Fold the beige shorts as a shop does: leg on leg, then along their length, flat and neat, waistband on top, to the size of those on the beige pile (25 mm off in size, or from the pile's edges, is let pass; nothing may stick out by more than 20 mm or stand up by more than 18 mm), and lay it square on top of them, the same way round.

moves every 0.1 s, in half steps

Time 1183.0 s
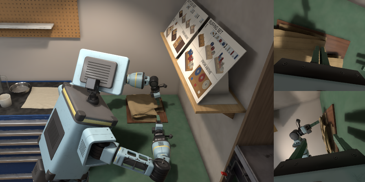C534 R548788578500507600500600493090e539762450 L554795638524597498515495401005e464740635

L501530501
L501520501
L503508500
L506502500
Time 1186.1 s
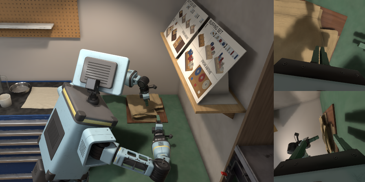C534 R548788578500507600500600493090e539762450 L528787621517598501516498401005e447732648

L442506469501500507500e477492513
L446506470e478494512
L450508472501500504500
L460508477
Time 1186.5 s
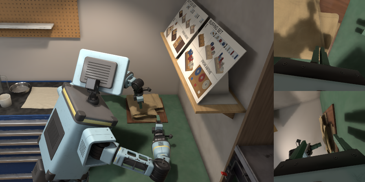C534 R548788578500507600500600493090e539762450 L516788615514599502516500401005e442731651

L468508480500500503500
L477514486
L483518491
L489526494
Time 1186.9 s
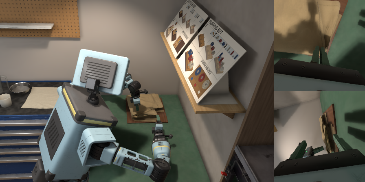C534 R548788578500507600500600493090e539762450 L511791611513599502516500401005e440732652

L492532494
L493532495
L497528497
L499522499
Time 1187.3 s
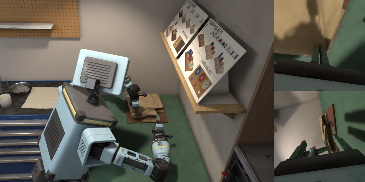C534 R548788578500507600500600493090e539762450 L510797611513599502516500401005e440735653

L500516500
L500508500
L500504500
hold
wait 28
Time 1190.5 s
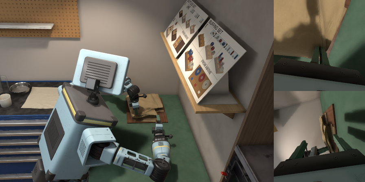C534 R548788578500507600500600493090e539762450 L510799610513599502516500401005e440736653

L500492503e501490499
L498480504e496484501
L498470507e491482502
L499466511
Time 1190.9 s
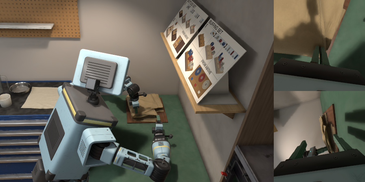C534 R548787578500507600500600493090e539762450 L509796611513599502516500401005e439734653

L499468514
L496472517
L498476521
L497484527
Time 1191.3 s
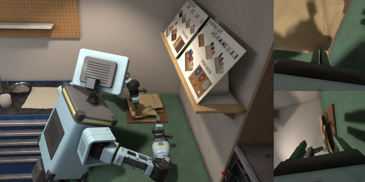C534 R548788578500507600500600493090e539762450 L509789615513599502516500401005e437731654

L496488534501500501500
L495492542
L495494551504500502500
L493494558506498500500
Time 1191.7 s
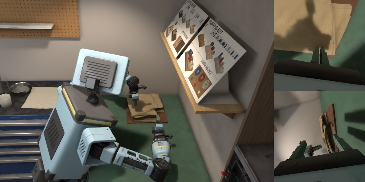C534 R548788578500507600500600493090e539761450 L508787624512599503516501401005e433731656

L493494561506498500500
L493496563504500502500
L493498563504500502500e477496507
L491500562e478494506
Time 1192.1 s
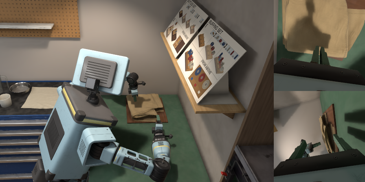C534 R548788578500507600500600493090e539762450 L506786638511599507516505401005e427731658

L491500562506500500500
L491500565
L493504563504498502500
L494504562504498502500
